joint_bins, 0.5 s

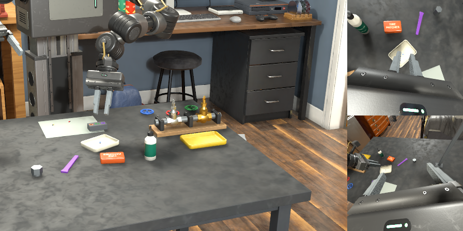R joints -3 87 14 143 -49 -29 -65, 477 -390 279, 84 19 -50, 25 -97 5, 110. L joints 75 -6 -76 65 -62 -34 -76, 628 -142 107, 43 -37 -82, -64 -77 0, 22. Torso joints 725. Camera 2138 -864 724, -78 51 -35, 54 84 3

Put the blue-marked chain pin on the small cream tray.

done
